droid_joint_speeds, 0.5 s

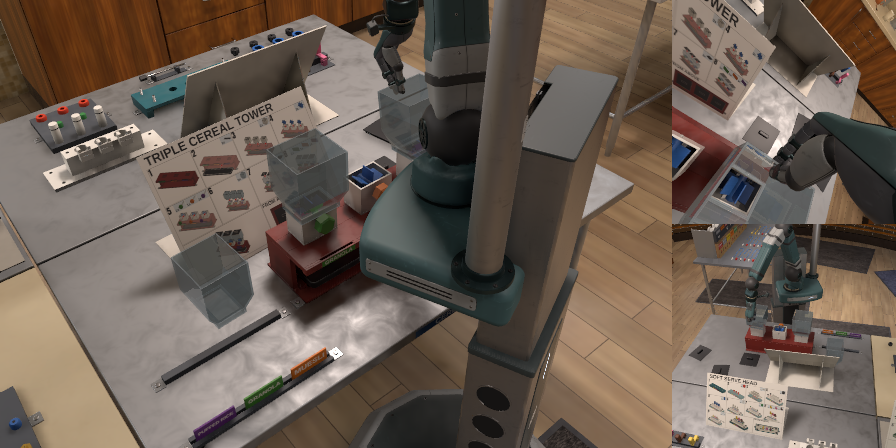R joints 50 11 125 31 -20, 325 -300 1105, -41 16 -90, 76 -49 -43, 0, tips 15 36 124, 19 49 124, 5 52 124. Torso joints 763. Base. Camera -217 823 1811, 40 -63 -66, -86 -51 -4

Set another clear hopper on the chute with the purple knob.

[0.02, 0.01, 0.01, -0.02, -0.01, 1.00, 0.000, 0.000, 0.000, 0.000, 0.000, 0.000, 0.000, 0.000, 0.000, 0.000, 0.000, 0.000, 0.000]
